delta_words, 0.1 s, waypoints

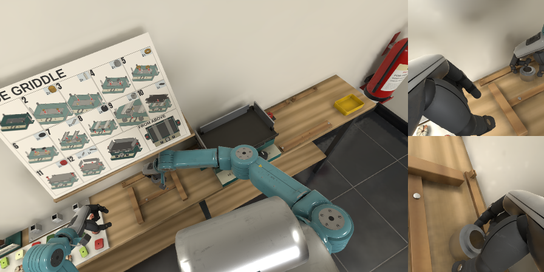R -327 911 396, 0 100 0, -95 0 31, 40, tips 15 9 124, 15 84 125, 6 44 74. L -432 752 189, 37 91 19, 44 0 -90, 20, tips 15 -22 125, 15 -72 126, 6 -44 74. Base. Camera 912, -10 83 55, 99 12 0

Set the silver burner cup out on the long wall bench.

R right 0 tipaway 0t500500500i500500500m500500500 L right 0 tipnear 1 open 1t500500500i500500500m500500498 B500500500
